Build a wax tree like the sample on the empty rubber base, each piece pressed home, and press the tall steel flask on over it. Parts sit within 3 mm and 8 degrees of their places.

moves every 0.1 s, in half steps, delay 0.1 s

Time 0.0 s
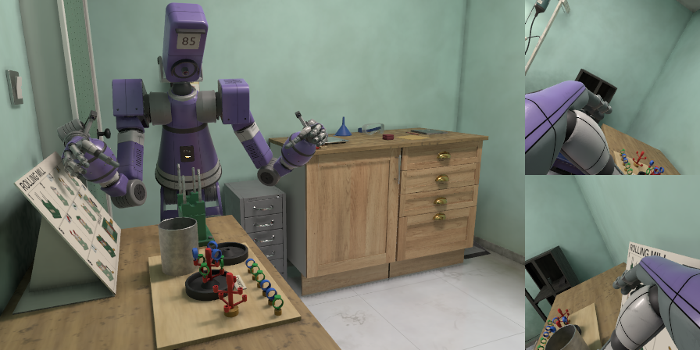C513 R395547494581550468472485405096t515488623i521606624m504606625r487607622e383587573 L530543548435529429438534571096t515512623i521394624m504394625r487393622e508586641

hold
R500494500e490496502 L500494500e504492506
R500480500e471486507 L500480500e510474517
R500462500498500499500e458470513 L499464502498500499500e512454524
R499448502e456456512 L499450502e514444523
R499436502498500499500e456448506 L500438500e520438519
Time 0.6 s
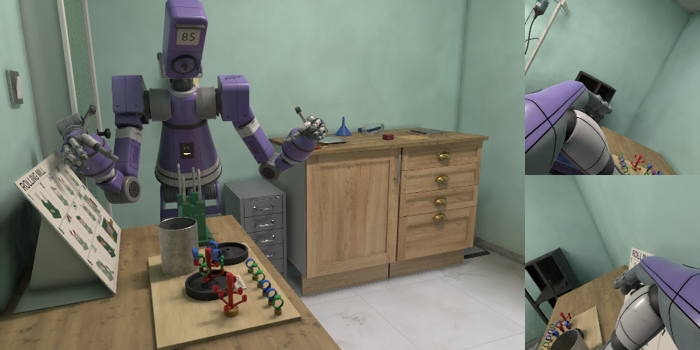C513 R395541494581549468472484405096t515488623i521606624m504606625r487607622e378584574 L530537548436529429438535570096t515512623i521394624m504394625r487393622e510581644

R500446500e466450508 L500446500500500500500e514444514
R502498501 L499494502e496506494
hold
hold
L500502500
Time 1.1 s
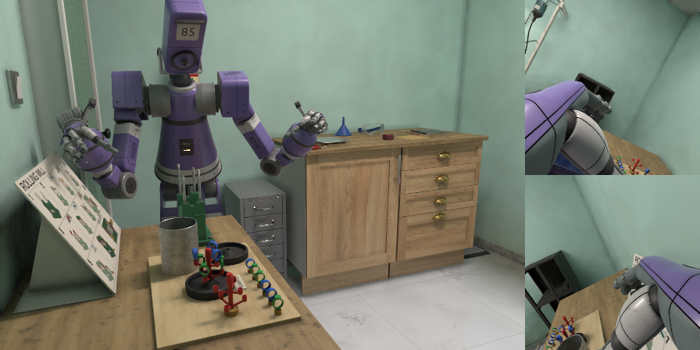C513 R396538494581549467472484405096t515488623i521606624m504606625r487607622e376580574 L530534548436529429438535570096t515512623i521394624m504394625r487393622e511577645

hold
E504500
E524498
E554496
E581493
E591493
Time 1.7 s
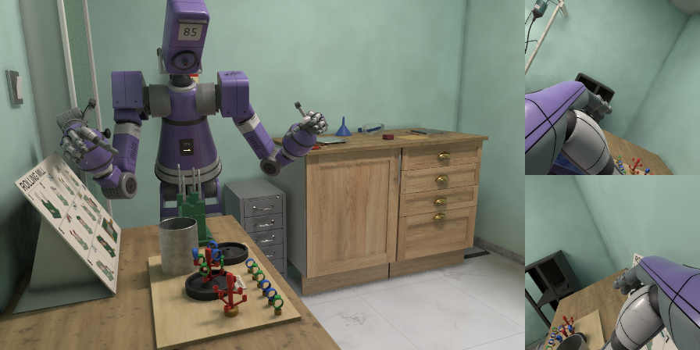C513 R396538494581549467472484405096t515488623i521606624m504606625r487607622e376580574 L530534548436529429438535570096t515512623i521394624m504394625r487393622e511577645

E578494
hold
hold
hold
hold
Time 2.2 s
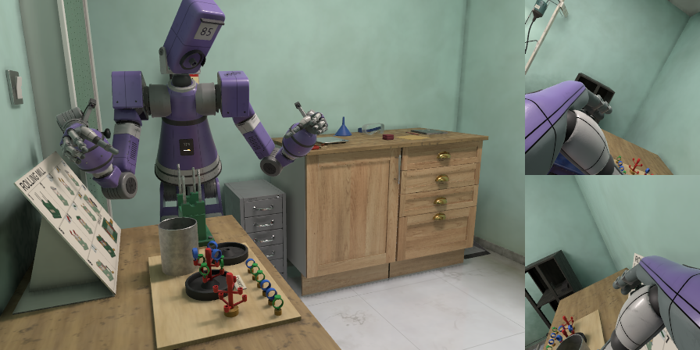C513 R396538494581549467472484405096t515488623i521606624m504606625r487607622e376580574 L530534548436529429438535570096t515512623i521394624m504394625r487393622e511577645

hold
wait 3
B500501499
B499503497
B499506494
B499508492
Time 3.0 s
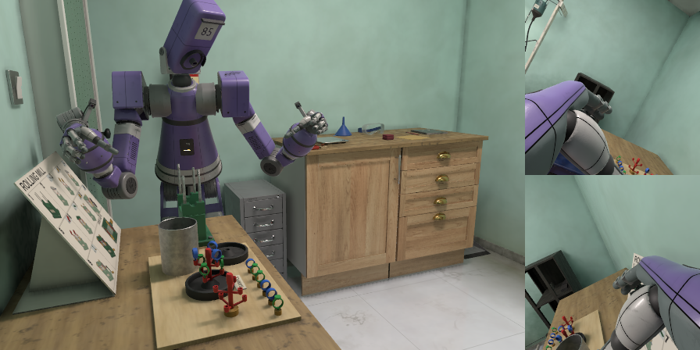C513 R395538495581549467471484406096t515488623i521606624m504606625r487607622e376580575 L530534547435529429439535571096t515512623i521394624m504394625r487393622e512577645

B499509490
B498511488
L500500500 B498513486
B498515484
B497517482
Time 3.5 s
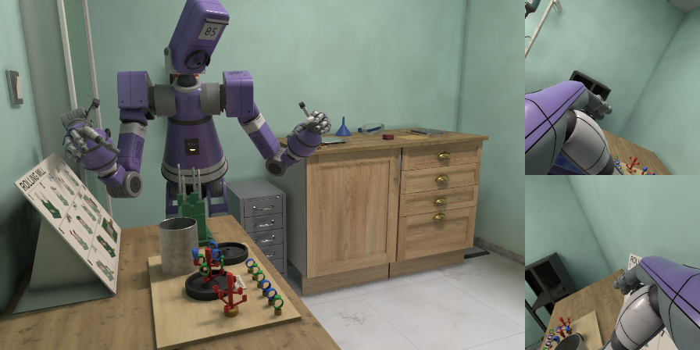C513 R395538498579549464467484407096t515488623i521606624m504606625r487607622e379580578 L532534545432529432442535573096t515512623i521394624m504394625r487393622e517577644

B497518480
B497520478
B497522476
B497524474
B497525473
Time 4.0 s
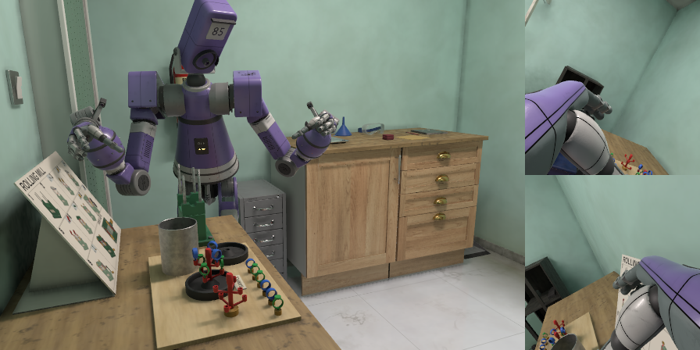C513 R394538504576549457460484410096t515488623i521606624m504606625r487607622e384580585 L534534540427529438448535578096t515512623i521394624m504394625r487393622e527577640

B496526472
B496528469
B496530468
B496531467
B495533464
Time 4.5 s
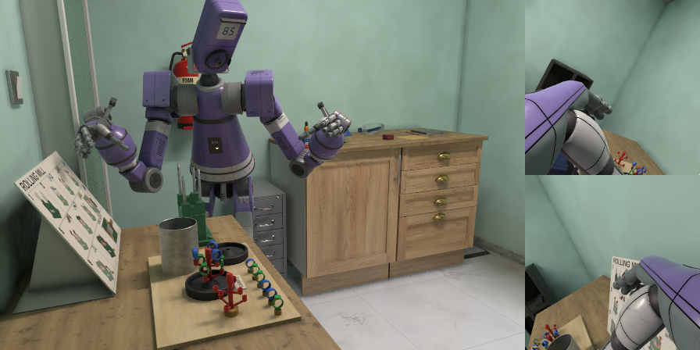C513 R394538512571549449450484415096t515488623i521606624m504606625r487607622e393580594 L537534533421529446457535583096t515512623i521394624m504394625r487393622e541577633

B495533463
B495535462
B496536461
B496537461
B495538459
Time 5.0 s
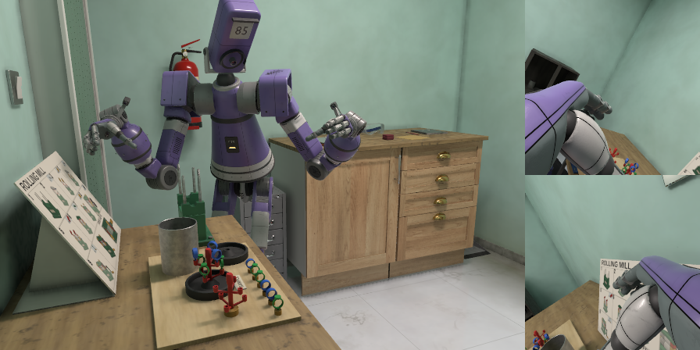C513 R396538523563549440439484422096t515488623i521606624m504606625r487607622e405580603 L540534523414529458468535588096t515512623i521394624m504394625r487393622e557577622

B495539458
B495540457
B495541456
B495540456
B495541454
